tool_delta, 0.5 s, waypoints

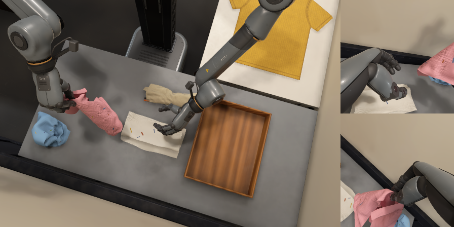R -298 727 185, 10 99 -4, -5 -4 -100, 0, tips 17 35 125, 24 51 125, 6 50 126, -13 48 121. L -40 938 177, -80 57 16, 20 0 98, 45, tips 17 -16 123, 26 -77 124, 6 -77 124, -15 -78 121. Base. Camera 1165, 0 98 20, 100 0 0

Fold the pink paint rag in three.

R536476437503500500500t503530487i498482492m500489494r499501500 L500500499500500500501t500500500i500500500m500500500r500500500 B500500500
